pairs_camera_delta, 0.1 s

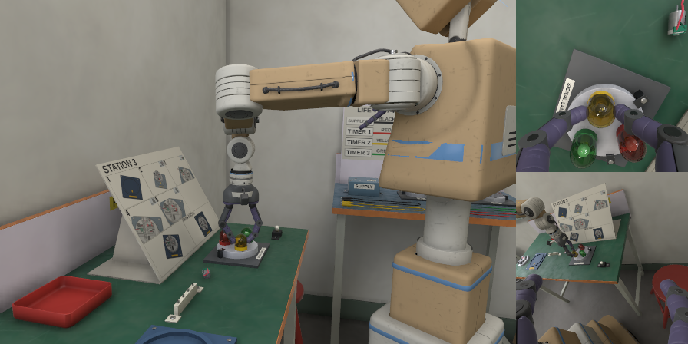R 380 -185 1270, -83 52 -17, -3 28 96, 126, tips 0 -74 146, 0 74 147. L -46 174 978, -2 99 17, -98 2 -19, 26, tips 0 20 146, 0 -22 146. Base. Camera 395, 1 -99 -17

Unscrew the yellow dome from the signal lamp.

R: position x=+0 y=+0 z=+0 rotation rx=+0.0 ry=+0.0 rz=+0.0 | L: position x=+0 y=-1 z=+1 rotation rx=+0.4 ry=-29.1 rz=-5.0 grip=-15 thumb thumb_x=+0 thumb_y=-19 thumb_z=-8 index index_x=+0 index_y=+28 index_z=-12 | base forward=+0 left=+0 turn_left=+0.0
